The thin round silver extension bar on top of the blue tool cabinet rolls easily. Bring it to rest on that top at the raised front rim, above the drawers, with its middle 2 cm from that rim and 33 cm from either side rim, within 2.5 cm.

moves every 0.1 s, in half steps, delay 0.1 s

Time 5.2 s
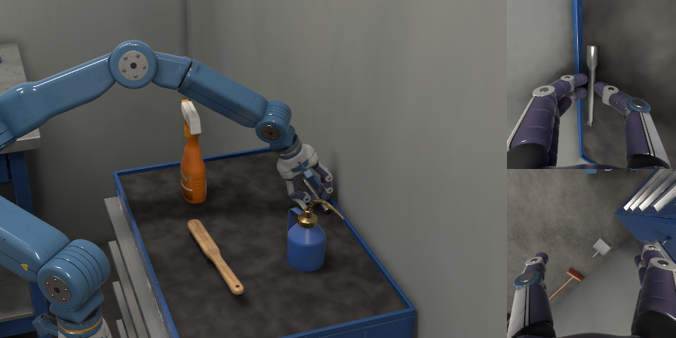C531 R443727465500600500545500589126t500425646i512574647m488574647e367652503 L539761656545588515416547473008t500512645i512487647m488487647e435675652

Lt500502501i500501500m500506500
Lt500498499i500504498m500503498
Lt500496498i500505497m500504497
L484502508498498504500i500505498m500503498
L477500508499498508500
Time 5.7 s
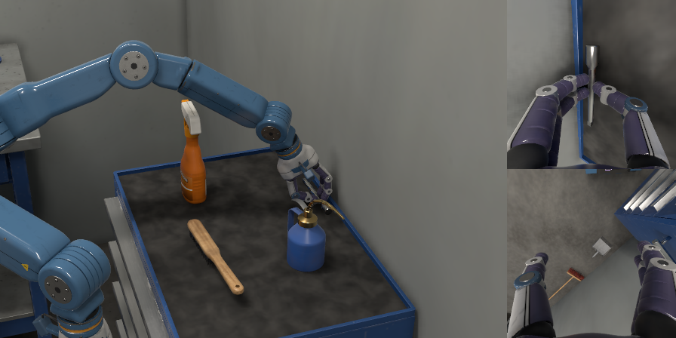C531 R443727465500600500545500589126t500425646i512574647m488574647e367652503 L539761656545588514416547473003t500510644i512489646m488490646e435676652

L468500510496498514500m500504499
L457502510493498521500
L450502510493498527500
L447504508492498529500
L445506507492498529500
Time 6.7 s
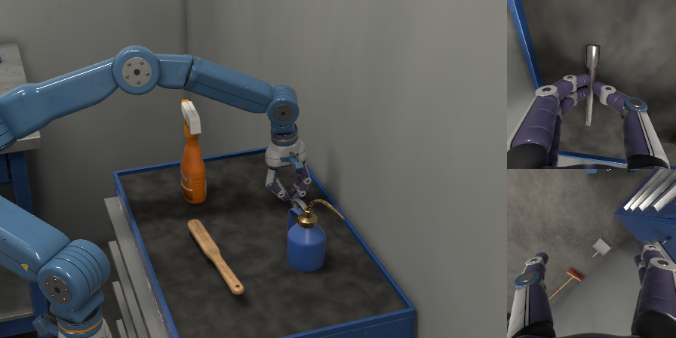C531 R443727465500600500545500589126t500425646i512574647m488574647e367652503 L522761656508600502405508469003t500509644i512490646m488490646e436679652

L466512508496498514500t500502500i500497500m500497500
L474514506t500503499i500496500m500496500
L480510507t500502500m500498500
Lt500502501i500499501
Lt500496500i500503500m500503500
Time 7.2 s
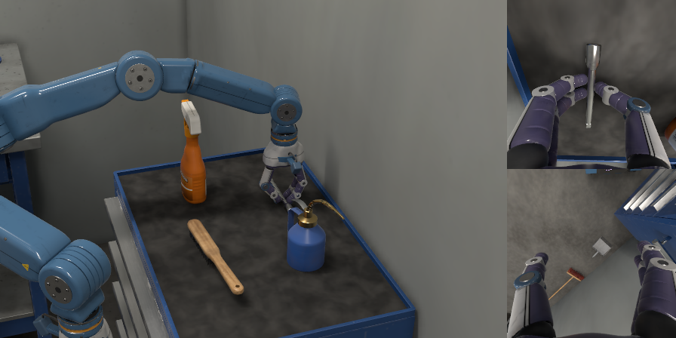C531 R443727465500600500545500589126t500425646i512574647m488574647e367652503 L519762656501600500405501469009t500513644i512486646m488486646e437682652

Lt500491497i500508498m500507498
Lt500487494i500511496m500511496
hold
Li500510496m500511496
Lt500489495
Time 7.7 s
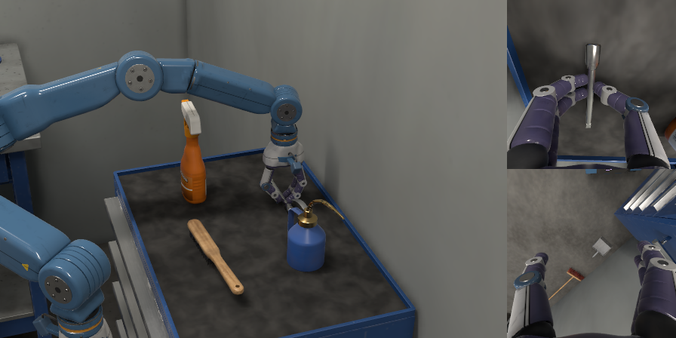C531 R443727465500600500545500589126t500425646i512574647m488574647e367652503 L519762657501600500405501469006t500510644i512488646m488487645e437682652

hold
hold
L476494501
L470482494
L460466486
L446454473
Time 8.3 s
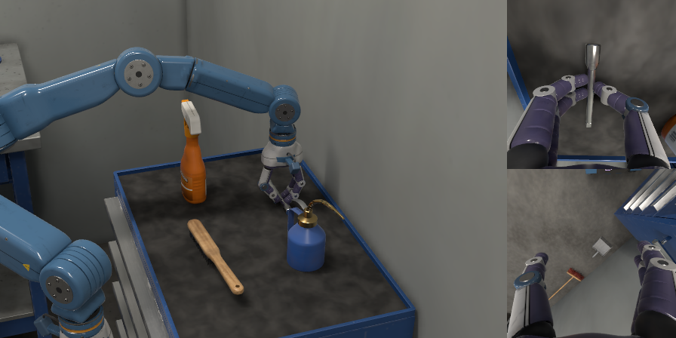C531 R443727465500600500545500589126t500425646i512574647m488574647e367653503 L518761655500600500405500469006t500511644i512488646m488488646e436679653

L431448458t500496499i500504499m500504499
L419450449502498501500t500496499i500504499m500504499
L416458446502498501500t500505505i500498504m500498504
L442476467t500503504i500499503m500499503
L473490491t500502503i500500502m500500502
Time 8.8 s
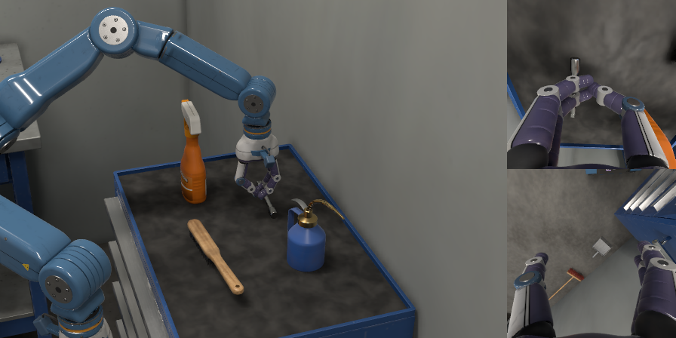C531 R443727465500600500545500589126t500425646i512574647m488574647e367653503 L502750643501600500405502469000t500504642i512494644m488494644e423660660

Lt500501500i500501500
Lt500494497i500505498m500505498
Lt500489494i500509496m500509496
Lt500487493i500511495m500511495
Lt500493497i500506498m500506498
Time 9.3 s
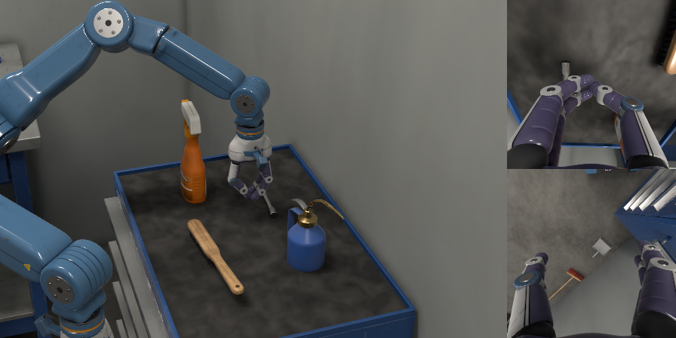C531 R443727465500600500545500589126t500425646i512574647m488574647e367652503 L500749641501600500405501469000t500504644i512495645m488496646e422659661

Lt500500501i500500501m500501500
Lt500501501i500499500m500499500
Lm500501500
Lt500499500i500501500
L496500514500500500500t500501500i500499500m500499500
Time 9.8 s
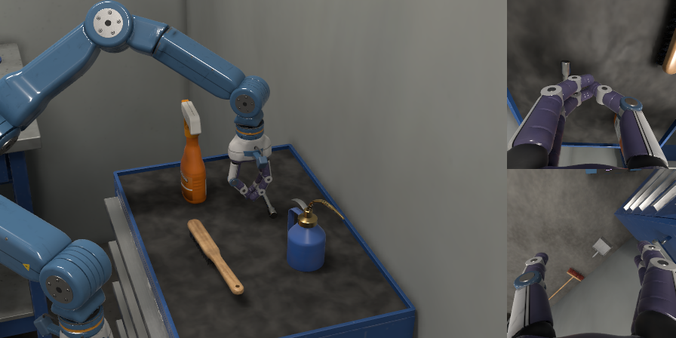C531 R443727465500600500545500589126t500425646i512574647m488574647e367652503 L500749641500600500405501469000t500504644i512495646m488495646e422659661

L503504523500502500500t500508501i500494501m500493500
L514512534500506500500t500513501i500489500m500488500
L523518544500508500500t500513501i500488501m500488501
L524520547502510501500
L522518546502508501500t500504500m500496500
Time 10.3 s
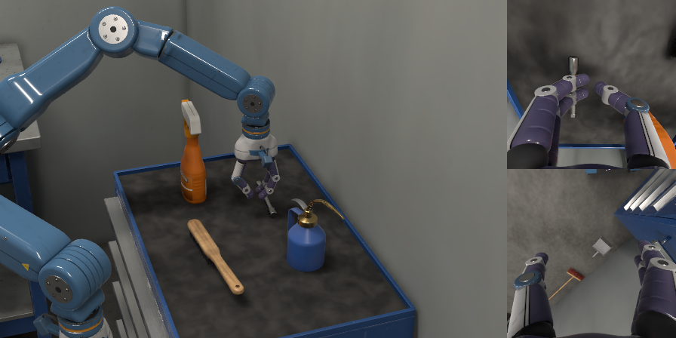C531 R443727465500600500545500589126t500425646i512574647m488574647e367652503 L505752646500600500404500473011t500515645i512487646m488486646e425663661

L515514537500506500500i500498500
L506508526
L498502516
L494500510
hold
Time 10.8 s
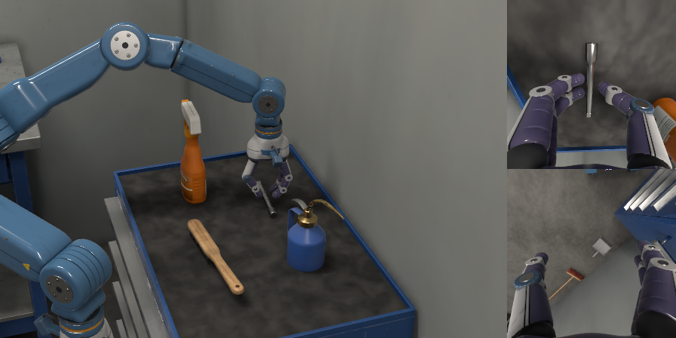C531 R443727465500600500545500589126t500425646i512574647m488574647e367652503 L510756653500600500402500478020t500519645i512482647m488482646e429669659

hold
L489496506
hold
L488496508
L486494507
hold
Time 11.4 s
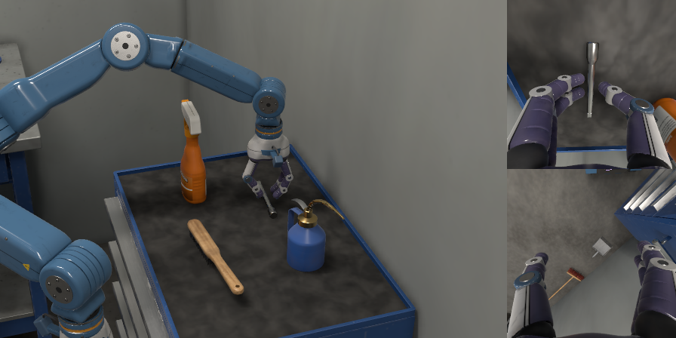C531 R443727465500600500545500589126t500425646i512574647m488574647e367652503 L510756653500600500402500478020t500519645i512482647m488482646e429669659

L488496508
hold
hold
L491504505502498501500t500499500i500501500
L493510506t500495499i500504499m500503500
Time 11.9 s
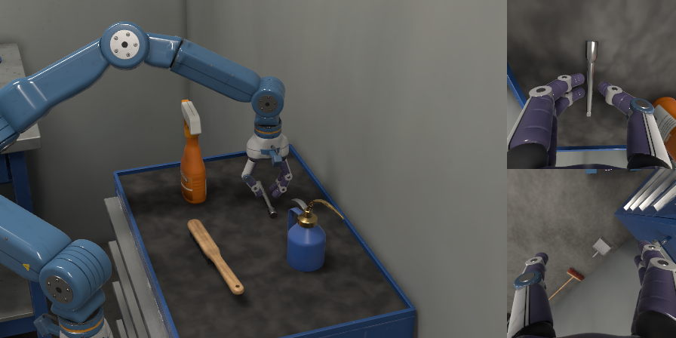C531 R443727465500600500545500589126t500425646i512574647m488574647e367652503 L510755654500600500402500478020t500519645i512482647m488482646e429669660

L493516506t500499500i500501500m500500501
L492518508t500496499i500504499m500504499
L491518507t500501500i500500501m500501500
L489514506i500500501
L489510506i500499500
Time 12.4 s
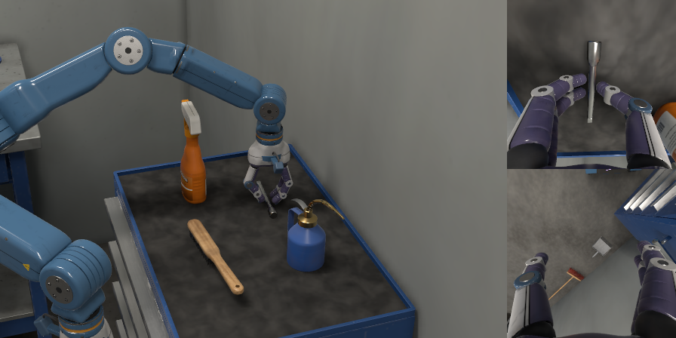C531 R443727465500600500545500589126t500425646i512574647m488574647e367652503 L511760654500600500403500478014t500515645i512485646m488485646e431671658

L489506506
hold
Lm500499500
hold
Lt500496500i500504500m500504500
hold
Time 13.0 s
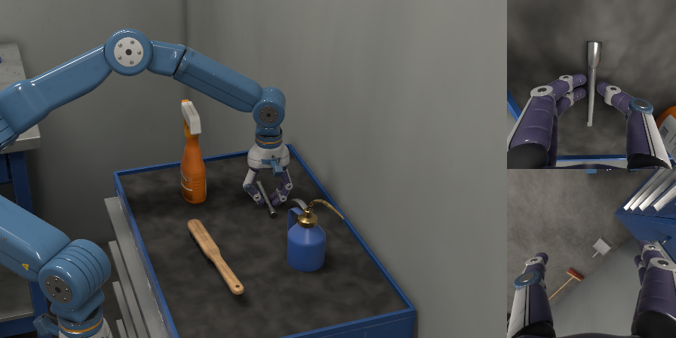C531 R443727465500600500545500589126t500425646i512574647m488574647e367652503 L511762654500600500403500478015t500517645i512484646m488484646e431672658

hold
Lt500496500i500504500m500504500
Li500504500m500504500
Lt500501500i500499500m500500501
Lt500495498i500503498m500504498
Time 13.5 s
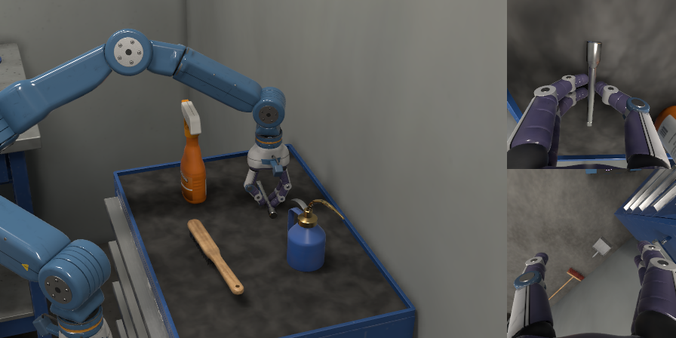C531 R443727465500600500545500589126t500425646i512574647m488574647e367652503 L510761654500600500403500478009t500513645i512488647m488488647e431672658

Lt500490495i500508496m500508496
Lt500485493i500511495m500510495
Lt500486494i500510496
hold
hold
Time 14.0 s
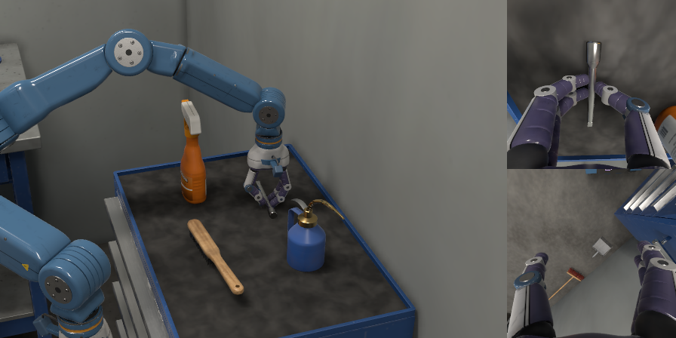C531 R443727465500600500545500589126t500425646i512574647m488574647e367652503 L510762654500600500403500478006t500512644i512489645m488489646e431672658

L486488503
L478474495t500488495
L465460481
L448450468502496501500
L431446452
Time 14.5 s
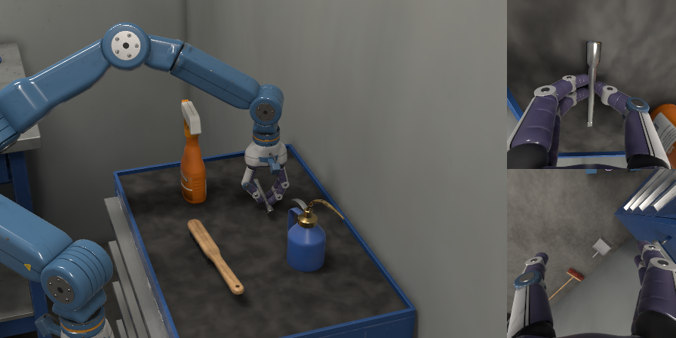C531 R444727465500600500545500589126t500425646i512574647m488574647e367653503 L508758651500600500403500478006t500512644i512489646m488489646e428668660

L422450444502496501500
L414456436502496501500
L411464433500494500500
L408472429499494502500
L408478429
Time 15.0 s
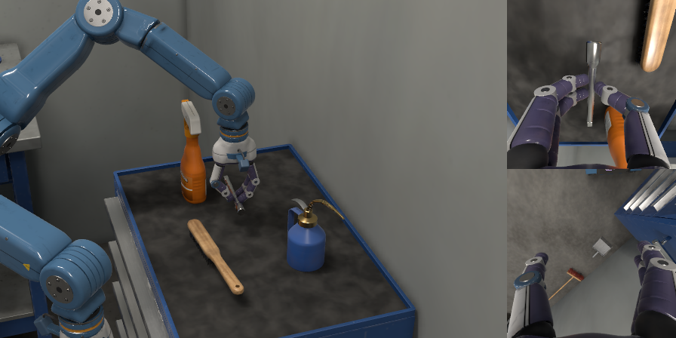C531 R443727465500600500545500589126t500425646i512574647m488574647e367653503 L490747634501600501403502475006t500512644i512489646m488489646e416654664

L408488429499496502500
L406500429499494502500
L408514429498494504500
L414526436498494504500
L426538448
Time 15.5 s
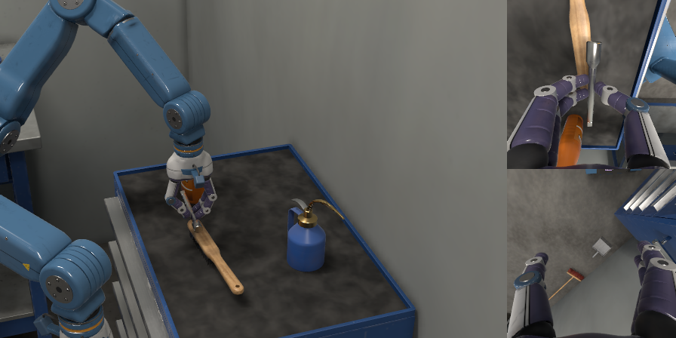C531 R443727465500600500545500589126t500425646i512574647m488574647e367653503 L468746614501600502404502471006t500512644i512489646m488489646e408641655

L441546460
L459544474497498501500
L473534487
L486518498
hold
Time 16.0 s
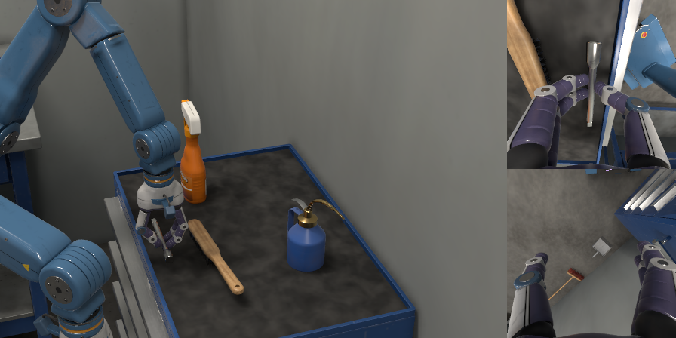C531 R443727465500600500545500589126t500425646i512574647m488574647e367652503 L455756604500600501405501469006t500512644i512489646m488489646e407637640

hold
hold
L497510507
L496522509497498501500
L498522510
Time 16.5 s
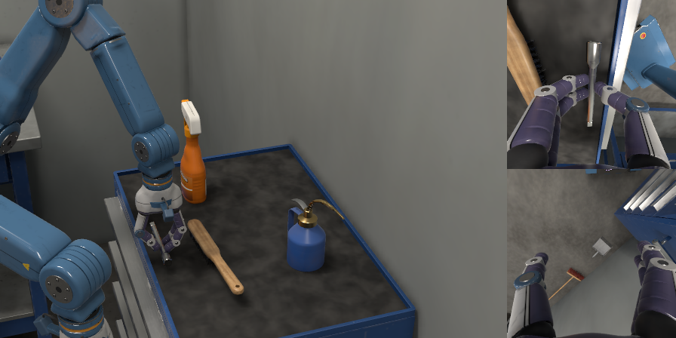C531 R443727465500600500545500589126t500425646i512574647m488574647e367652503 L455758603500600501405500469006t500512644i512489646m488489646e408638639

L498516510t500490496i500507498m500507498
L496508509t500497499i500502499m500502499
Lt500501500i500499500m500499500
Lt500503500i500498500m500498500
hold
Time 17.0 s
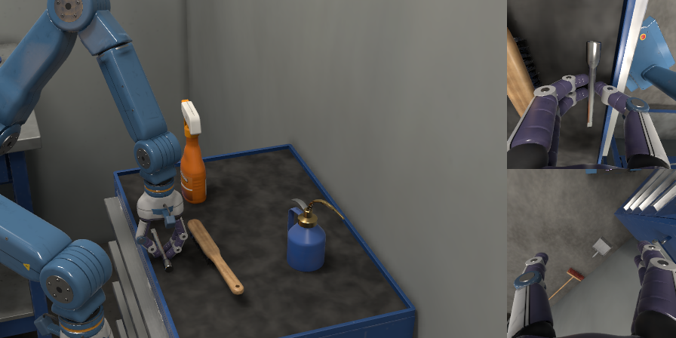C531 R443727465500600500545500589126t500425646i512574647m488574647e367652503 L455762604500600499405499469008t500513645i512488646m488488646e411640641

hold
hold
Lm500499500
hold
Li500499500
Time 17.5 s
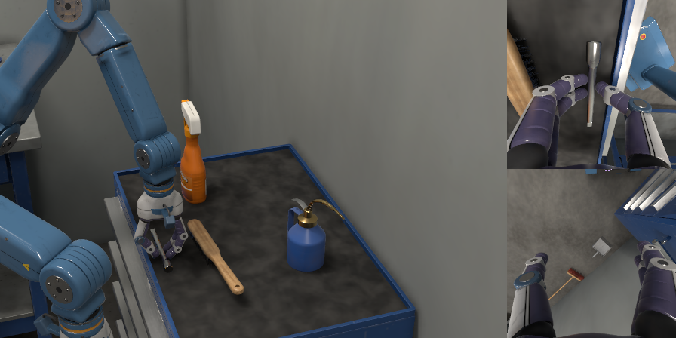C531 R443727465500600500545500589126t500425646i512574647m488574647e367652503 L455762604500600499405499469011t500515645i512487646m488486646e411640640

Lt500501500m500499500
Li500498500m500499500
hold
L497492507
L497480507
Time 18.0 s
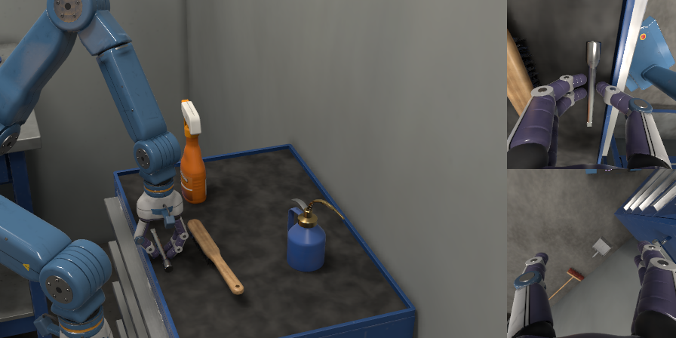C531 R443727465500600500545500589126t500425646i512574647m488574647e367652503 L455762604500600499405499469013t500516645i512485646m488485646e411640640

L497464507t500501501
L495450507m500499501
L495436507t500513501i500487501m500487501
L496422505t500514500i500486501m500485501
L498418506m500487500
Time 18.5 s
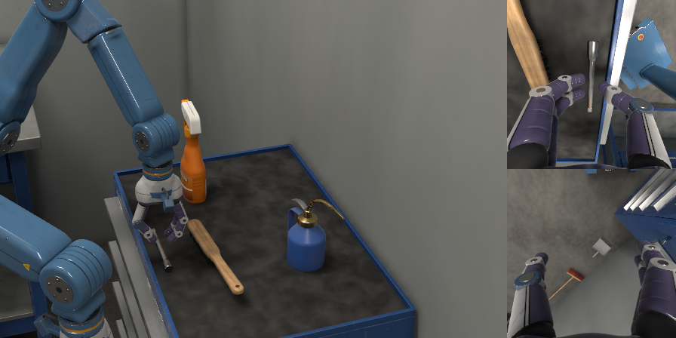C531 R443727465500600500545500589126t500425646i512574647m488574647e367653503 L455750604500600499405500469025t500522646i512479647m488480647e405636643

L498426506i500494500
L498442506
L498458506t500501500
L498474506
hold
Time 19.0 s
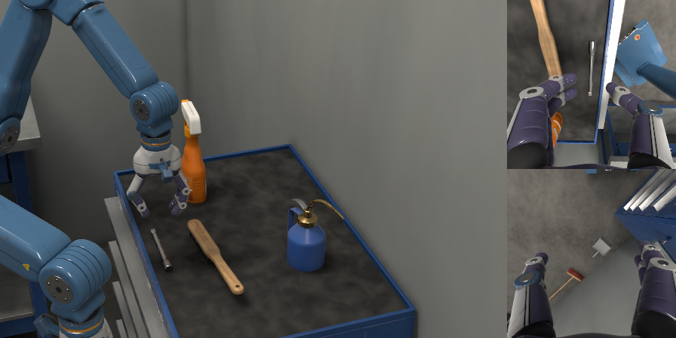C531 R443727465500600500545500589126t500425646i512574647m488574647e367653503 L455735604500600499405500469043t500530645i512471647m488470647e395631646

hold
hold
hold
hold
L498498506
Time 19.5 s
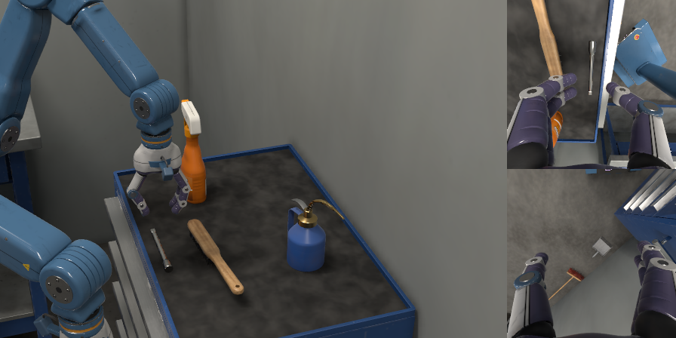C531 R443727465500600500545500589126t500425646i512574647m488574647e367652503 L455734604500600500405500469043t500531645i512470647m488470647e394631646

hold
hold
hold
hold
hold
